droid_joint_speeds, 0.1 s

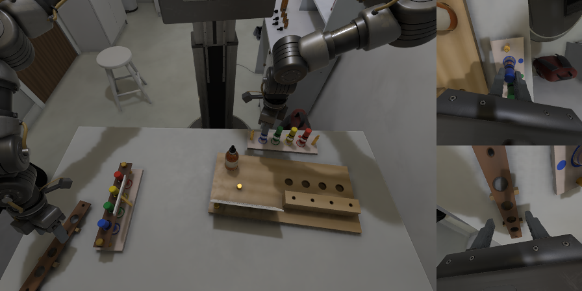R joints 80 38 -120 48 -41 4 133, 671 -522 61, 31 -13 -94, 39 92 0, 62. L joints 87 17 -120 117 -64 -16 -114, 392 140 89, 0 0 -100, -85 52 0, 19. Torso joints 788. Base. Camera 819 -66 666, -54 4 -84, 10 100 -1

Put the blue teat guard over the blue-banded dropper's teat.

[0.00, 0.00, 0.00, 0.01, 0.00, 0.00, 0.00, 0.44, 0.00, -0.01, 0.00, 0.00, -0.01, 0.00, 0.02, 1.00, 0.000, 0.000, 0.000, 0.00]
